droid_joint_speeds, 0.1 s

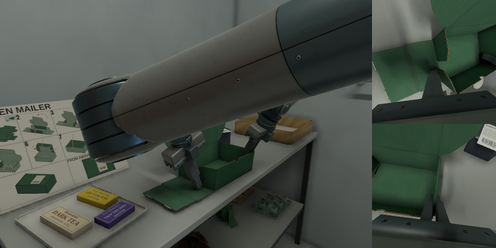R joints 79 49 -114 117 38 -61 90, 596 -260 795, 44 0 -90, -3 -100 -2, 9. L joints 66 25 -87 87 82 -62 52, 613 7 789, -2 -40 -92, -11 -91 40, 0. Torso joints 734. Base. Camera 160 586 1161, 63 -74 -24, -76 -65 1

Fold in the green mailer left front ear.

[0.00, 0.00, 0.00, 0.00, 0.00, 0.00, 0.00, 0.96, 0.07, -0.37, -0.07, -0.26, 0.03, -0.24, 0.28, 1.00, 0.000, 0.000, 0.000, 0.00]
